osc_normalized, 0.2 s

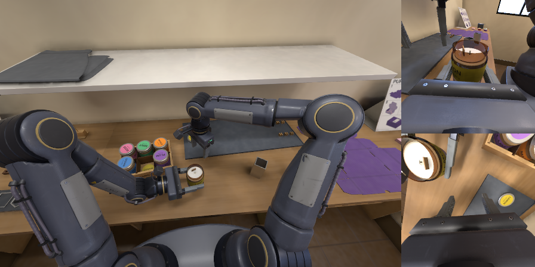R 423 -57 141, 0 1 -100, 85 53 0, 65. L 318 -36 104, 15 -98 -14, -99 -16 0, 66. Base. Head -8 46. Camera 52 -11 635, 68 -9 -73, -13 -99 0

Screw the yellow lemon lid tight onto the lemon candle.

[0.239, 0.030, -0.171, -0.002, 0.002, 0.120, -0.43, 0.000, 0.000, 0.000, 0.000, 0.000, 0.000, -0.01, 0.000, 0.000, 0.000, 0.000, 0.000]
